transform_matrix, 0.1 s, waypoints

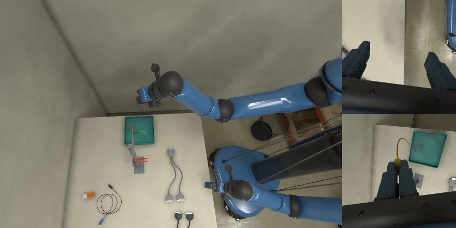R 735 -385 414, 42 -30 -86, -91 -15 -39, 9. L 458 0 77, 18 -18 -97, -90 36 -23, 94. Camera 760 -9 1117, -16 -38 -91, -96 26 6
right matrix: 0.008 -0.908 0.418 0.735 -0.941 -0.148 -0.304 -0.385 0.338 -0.391 -0.856 0.414; gripper: 0.009
left matrix: -0.393 -0.902 0.177 0.458 -0.914 0.362 -0.184 0.000 0.101 -0.234 -0.967 0.077; gripper: 0.094

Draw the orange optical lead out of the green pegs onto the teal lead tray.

right matrix: 0.249 -0.877 0.412 0.720 -0.868 -0.390 -0.307 -0.405 0.430 -0.281 -0.858 0.388; gripper: 0.000
left matrix: -0.392 -0.905 0.167 0.458 -0.915 0.363 -0.178 0.000 0.100 -0.223 -0.970 0.077
